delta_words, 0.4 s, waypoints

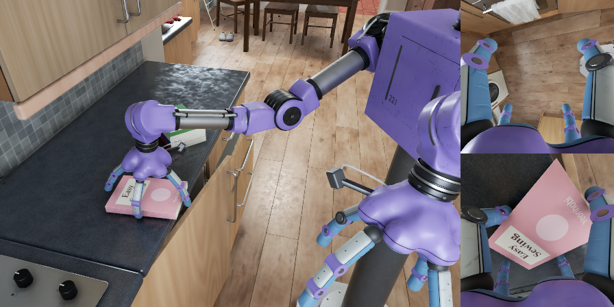R -243 717 765, -13 99 1, -14 0 -99, 133, tips 0 -79 179, 121 0 174, 0 74 179, -120 0 175. L 206 467 298, -27 95 -18, -36 7 93, 195, tips 0 110 179, 110 0 179, 0 -110 179, -110 0 179. Camera 740, 0 59 81, 100 0 0

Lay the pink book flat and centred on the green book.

R right 2 up 58 away 18 close 14t500538493i495500503m500447485r503500501 L right 0
